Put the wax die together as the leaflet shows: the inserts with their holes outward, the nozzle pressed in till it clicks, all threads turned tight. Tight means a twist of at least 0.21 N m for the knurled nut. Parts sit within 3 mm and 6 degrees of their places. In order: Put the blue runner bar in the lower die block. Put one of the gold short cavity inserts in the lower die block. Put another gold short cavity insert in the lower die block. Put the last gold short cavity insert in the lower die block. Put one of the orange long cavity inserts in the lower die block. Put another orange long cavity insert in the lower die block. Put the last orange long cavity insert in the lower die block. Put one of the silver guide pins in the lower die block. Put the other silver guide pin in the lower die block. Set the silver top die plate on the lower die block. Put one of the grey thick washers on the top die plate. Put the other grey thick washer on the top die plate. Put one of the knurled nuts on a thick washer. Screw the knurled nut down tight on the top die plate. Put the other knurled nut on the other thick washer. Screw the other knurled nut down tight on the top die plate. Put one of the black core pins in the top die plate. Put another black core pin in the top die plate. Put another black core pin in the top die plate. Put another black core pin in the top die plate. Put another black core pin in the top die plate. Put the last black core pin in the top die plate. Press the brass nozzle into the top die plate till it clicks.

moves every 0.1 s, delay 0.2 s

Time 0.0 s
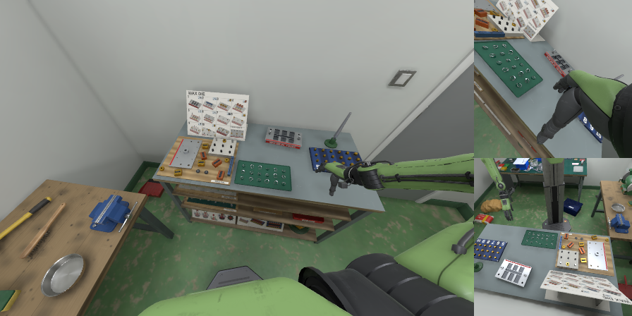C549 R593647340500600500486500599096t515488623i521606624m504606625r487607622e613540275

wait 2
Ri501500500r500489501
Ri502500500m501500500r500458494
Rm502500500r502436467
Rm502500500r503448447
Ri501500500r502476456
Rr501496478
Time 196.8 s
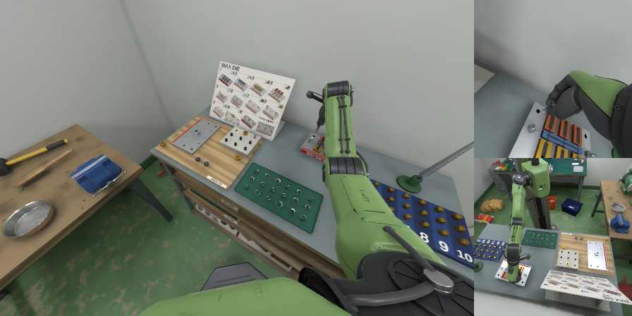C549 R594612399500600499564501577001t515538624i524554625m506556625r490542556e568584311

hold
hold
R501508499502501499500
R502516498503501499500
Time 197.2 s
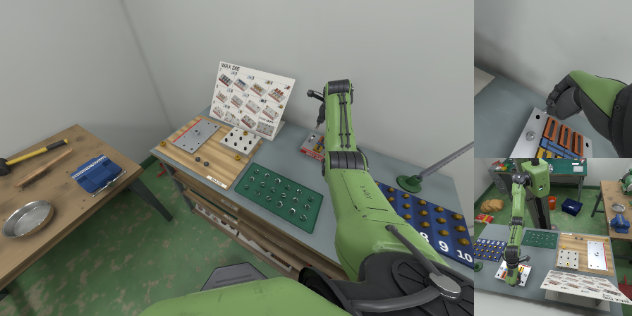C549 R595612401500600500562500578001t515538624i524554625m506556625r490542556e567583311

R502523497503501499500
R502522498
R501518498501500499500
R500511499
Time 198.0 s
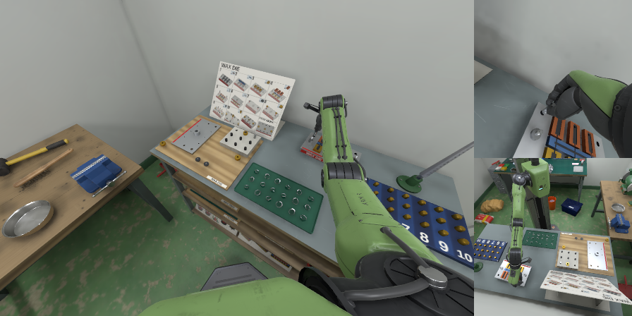C549 R596623400502600504563496577001t515538624i524554625m506556625r490542556e568590307

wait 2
R499500500502497497500
R499501499503493494500
R499502498503491492500
R499501498503492493500
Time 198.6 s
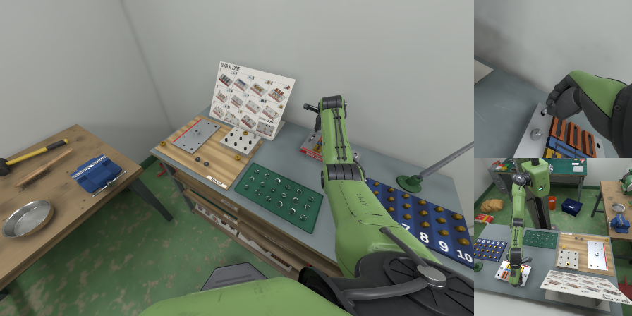C549 R596623400506600506560492580001t515538624i524554625m506556625r490542556e568592305

R499500499502495495500
R499500500
R500502501
R500504501500500500500
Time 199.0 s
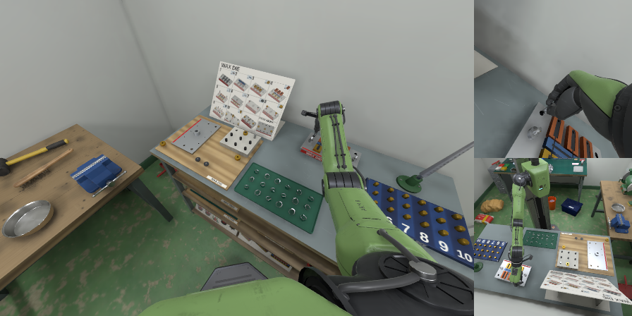C549 R596623400512599510552485584001t515538624i524554625m506556625r490542556e569596303

R499505500
R499506500
R500508500
R500510500
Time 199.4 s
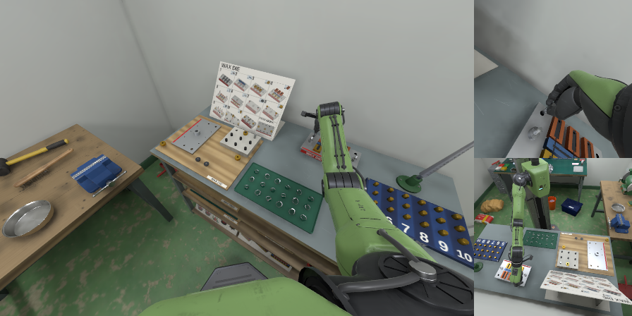C549 R596624400512599510552485584001t515538624i524553625m506556625r490542556e569596303

R500501501500500500500
R500501501499500500500
hold
hold
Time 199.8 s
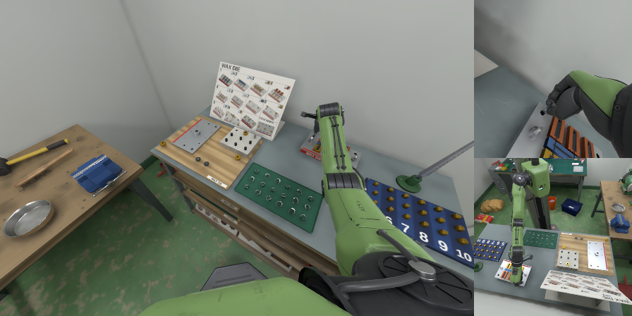C549 R596624400512599511552484584001t515539624i524553625m506556625r490542556e569596303

hold
hold
R500501500500501501500
R501500500499504503500
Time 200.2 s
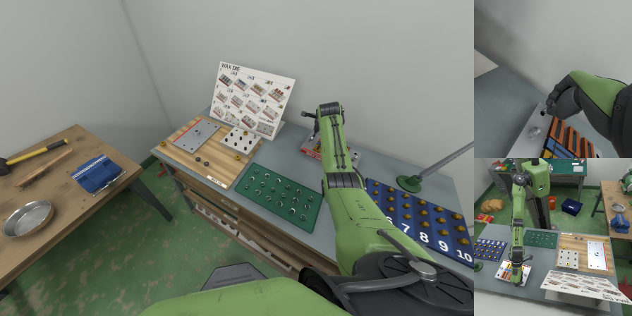C549 R596624400512599510552485584001t515539624i524553625m506557625r490542556e569596303

R502499501499507506500
R502498502499506505500
R500499500
R499500498500501501500
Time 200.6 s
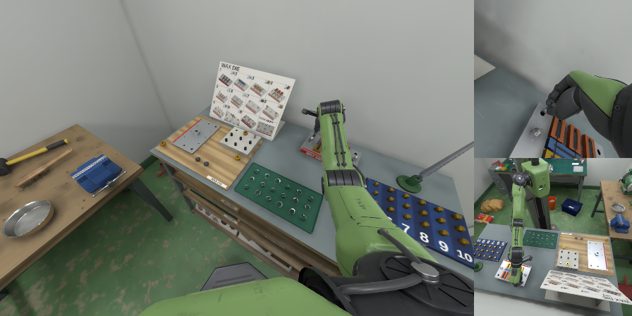C549 R596624400507599508558489580001t515539624i524553625m506557625r490542556e569594304

R498501497
hold
R499501500
R499503500
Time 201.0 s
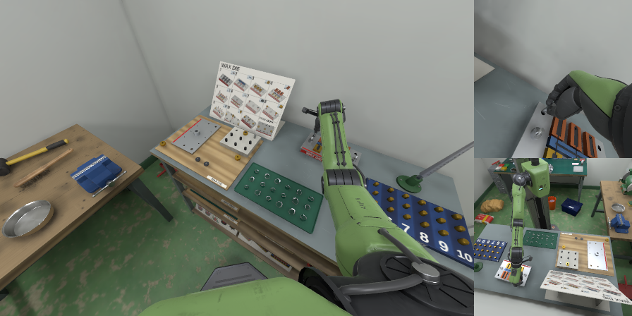C549 R596624400506599508559489580001t515539624i524553625m506557625r490542556e569594304

R499504500
R500505500
R500505500
R500505500
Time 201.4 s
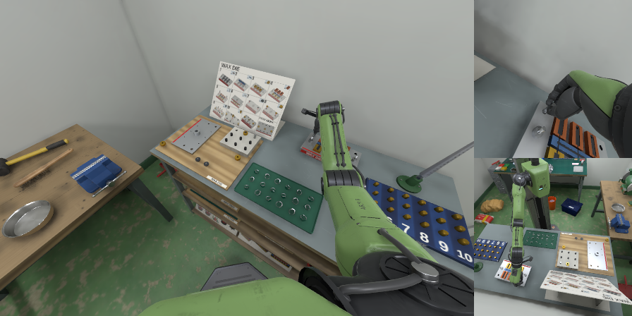C549 R595626400506599508559489580001t515539624i524553625m506557625r490542556e569595304

R500505500
R500505500500499500500
R500505500
R500505500
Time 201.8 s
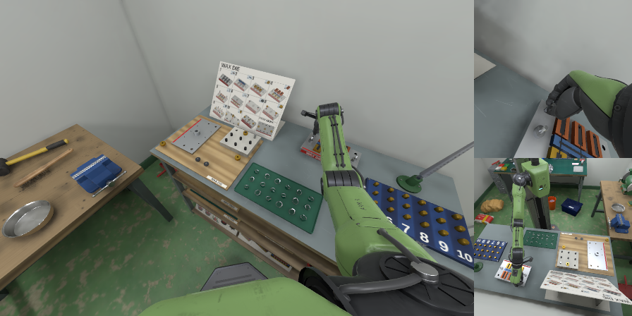C549 R596628400506599508559490580001t515539624i524553625m506557625r490542556e568595304

R500505499
Rt501516494i498494498m500491496r500501500
R500503499
R500503500
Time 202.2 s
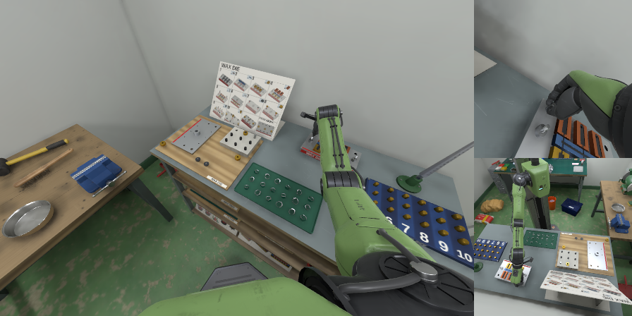C549 R596629400506599509559489580001t515539624i524554625m506557625r490543556e568596303

hold
R500500500500500500500
hold
hold
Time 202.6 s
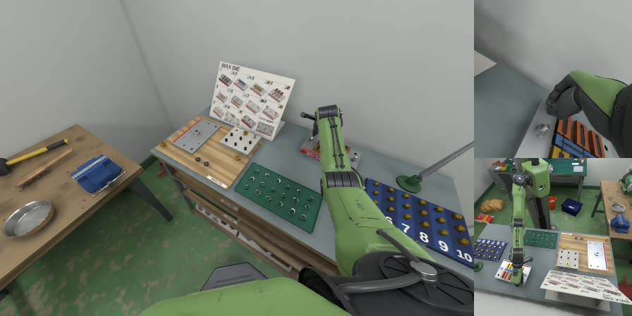C549 R596629400507599509559489580002t515539624i524554626m507557625r490543556e568596303

hold
R500500500
hold
hold
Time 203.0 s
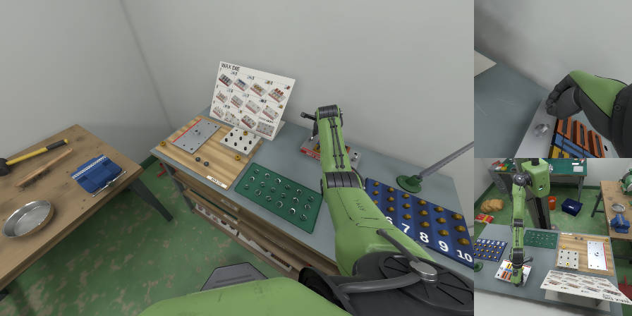C549 R596629400507599509559489580002t515539624i524554626m507557625r490543556e568596303

hold
Rt501515494i498493497m499490495
Rt501507498i499496499m499495498
Rt500499500i500501500m500501500
Rt500498500i500502500m500502500
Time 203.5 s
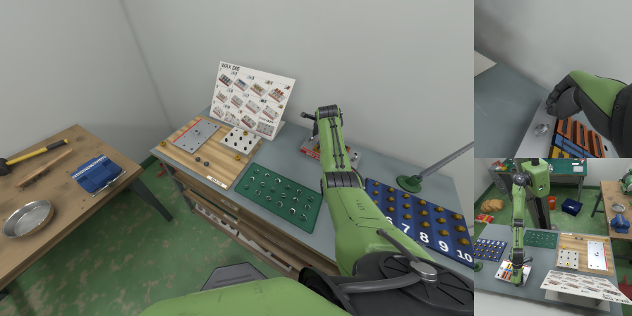C549 R596629400507599509559489580002t515539624i524554625m506557625r490543556e568596303

Rt500497500i500503500m501503500
Rt500497500i500504500m501504500
Rt500492500i500509500m500507500r500499503
Rt500494500r500499505
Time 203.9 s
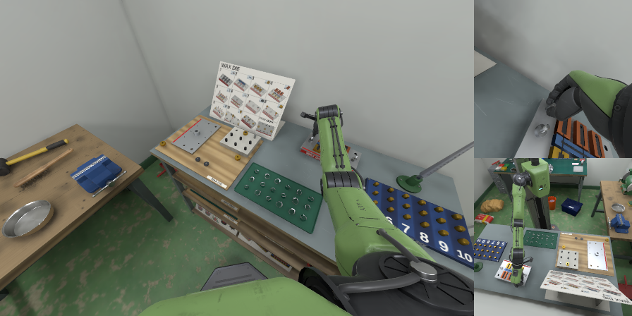C549 R596629400507599509559489580008t515535624i524557626m507560626r490543556e568596303

Ri500505500m499503500r500499505
Rr500499505
Rm500499500r500499504
Rr500498504
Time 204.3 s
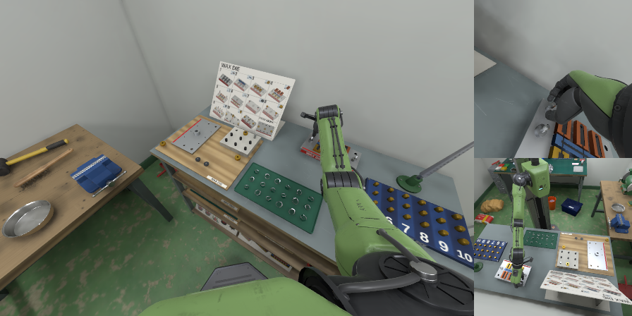C549 R596629400507599509559489580020t515530624i524565626m506566626r490542562e568596303

hold
Rr500499502
hold
hold
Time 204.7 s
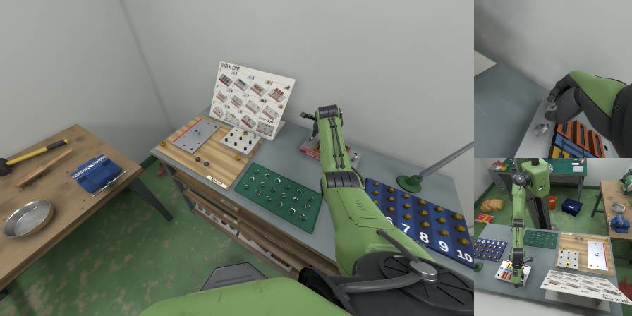C549 R596629400507599509559489580020t515529624i524565626m506565626r490540566e568596303

R500498500
R500492500
R498485500
R492476500499499500500
R483471499499498500500
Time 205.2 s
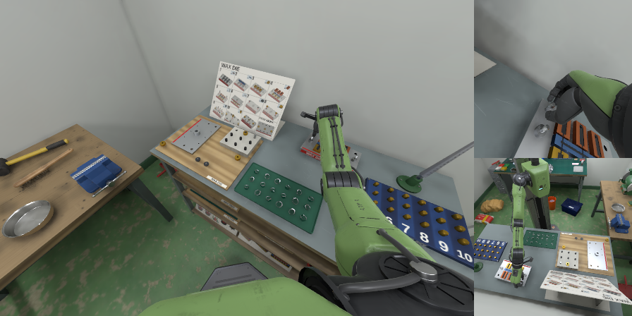C549 R596627400507599509559489580020t515529624i524565626m506565626r490540566e569595304

R468472498498495501500
R455478495497493502500
R448485493496491502500
R447492491496489501500
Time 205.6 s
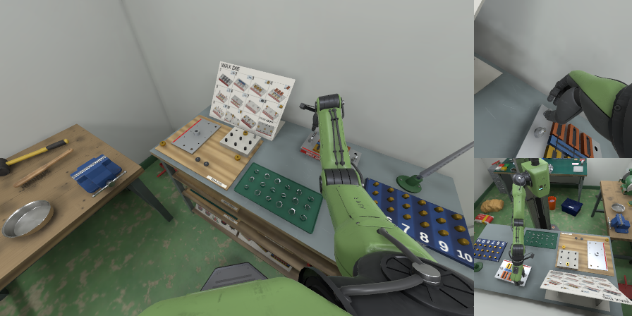C549 R586617399505600507555491583020t515529624i524565626m506565626r490540566e565595306

R446498491496488502500
R445501492496487502500
R444501496497487502500
R444500499499486502500
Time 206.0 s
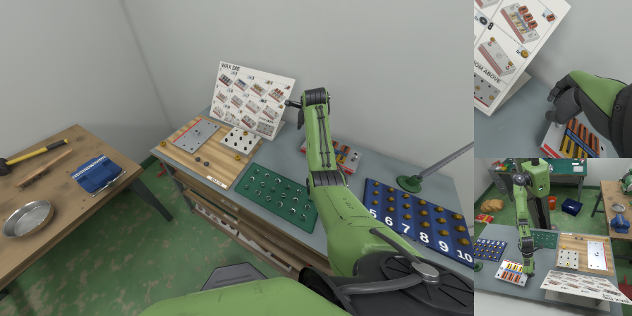C549 R565614396502600503542496591020t515529624i524565626m506565626r490540566e555599306

R444498502500485502500
R444499503500485502500
R446504505500484501500
R450512505500484500500
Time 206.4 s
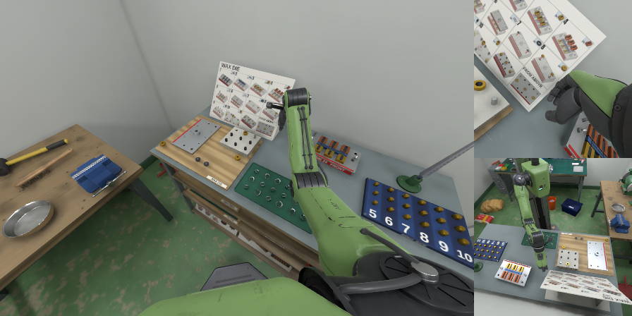C549 R543613395500600501522499597020t515529624i524565626m506565626r490540566e543601307

R459517504500486500500
R468520502499490500500
R478518501499493500500
R485513500500495499500
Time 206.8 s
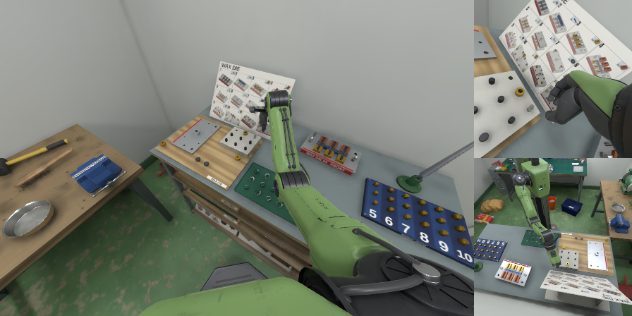C549 R524618397499600501502499600020t515529624i524565626m506565626r490540566e534601307

R493506500500497499500
R497502500500499500500
R499500500
hold
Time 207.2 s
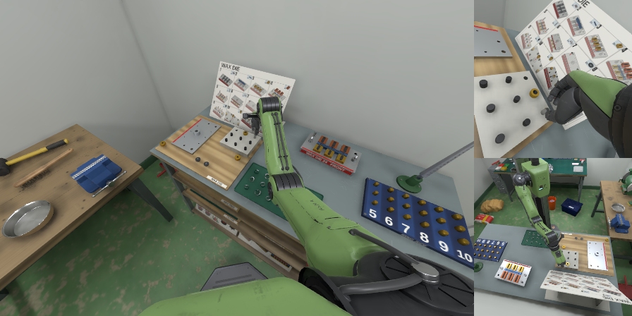C549 R519623398500600500496500600020t515529624i524565626m506565626r490540566e532602306

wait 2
R501503499
R501507499
R501511499
R500514500
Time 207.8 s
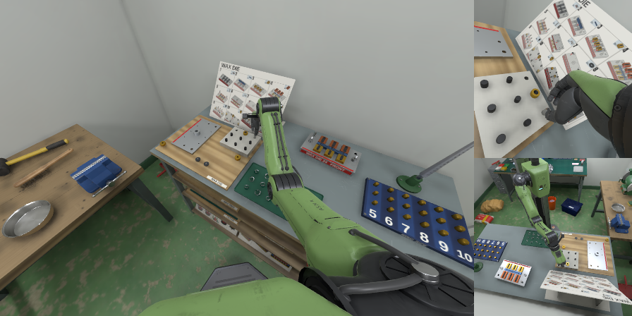C549 R519624397500600500496500600020t515529624i524565626m506565626r490540566e532603306

R500512500
R500508500
hold
hold
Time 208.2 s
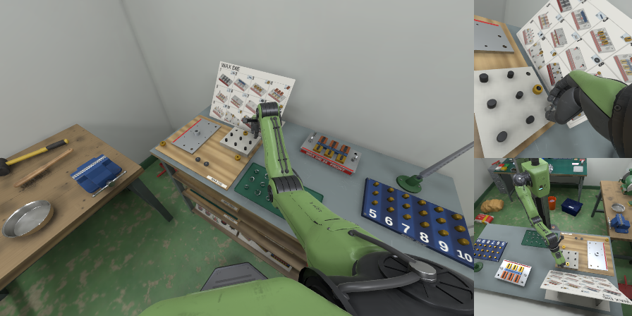C549 R519629397500600500496500600020t515529624i524565626m506565626r490540566e532604305

R500500500
hold
Rt500504500i500495500m500495500
Rt500505500i500494500m500494500
Ri500494500m500494500
Rt500504500i500494500m500494500
